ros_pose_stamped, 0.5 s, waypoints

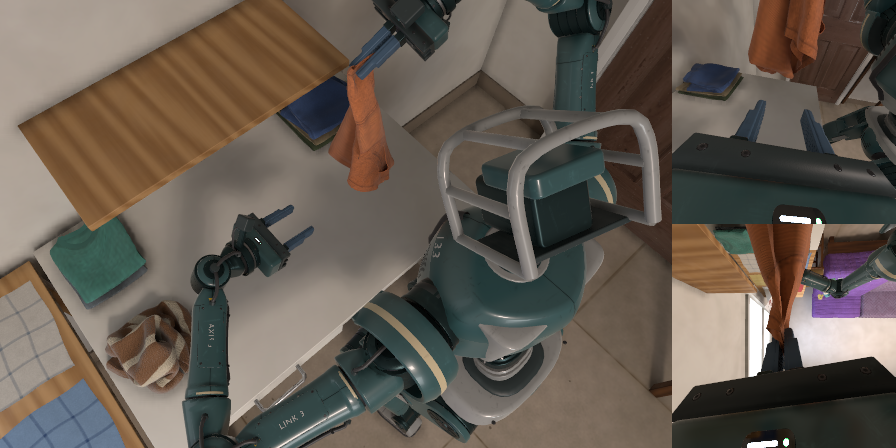R 361 24 1342, 10 88 -47, -98 0 -21, 4. L 366 169 1017, 3 -95 -31, -100 0 -8, 50. Base. Camera 4 403 1891, 32 -30 -90, -67 -74 1
right_pose: {position: {x: 0.3611, y: 0.0240, z: 1.3419}, orientation: {x: -0.644, y: 0.565, z: 0.294, w: 0.424}}
right_gripper: {position: 0.0039}
left_pose: {position: {x: 0.3659, y: 0.1693, z: 1.0173}, orientation: {x: 0.556, y: -0.588, z: 0.438, w: 0.391}}
left_gripper: {position: 0.0500}
base: {forward: 0.0000, left: 0.0000, turn_left: 0.000}

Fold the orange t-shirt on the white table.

right_pose: {position: {x: 0.3611, y: 0.0241, z: 1.3418}, orientation: {x: -0.644, y: 0.566, z: 0.294, w: 0.423}}
right_gripper: {position: 0.0060}
left_pose: {position: {x: 0.3653, y: 0.1820, z: 1.0153}, orientation: {x: 0.556, y: -0.588, z: 0.438, w: 0.391}}
left_gripper: {position: 0.0610}
base: {forward: 0.0000, left: 0.0001, turn_left: 0.000}
